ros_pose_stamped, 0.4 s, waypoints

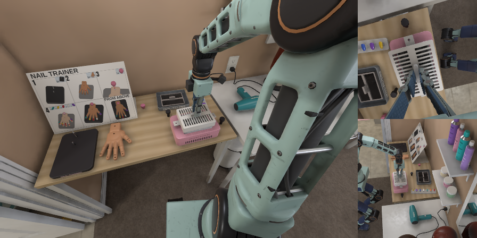R 445 31 141, -1 0 -100, -97 -23 1, 12. Base. Camera -2 131 598, 66 -3 -75, -5 -100 0
pose: {position: {x: 0.4453, y: 0.0307, z: 0.1415}, orientation: {x: 0.784, y: -0.621, z: -0.004, w: 0.001}}
gripper: {position: 0.0121}
base: {forward: 0.0000, left: 0.0000, turn_left: 0.000}

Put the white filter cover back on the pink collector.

pose: {position: {x: 0.4453, y: 0.0307, z: 0.1335}, orientation: {x: 0.782, y: -0.623, z: -0.004, w: 0.001}}
gripper: {position: 0.0009}
base: {forward: -0.0001, left: 0.0000, turn_left: 0.000}
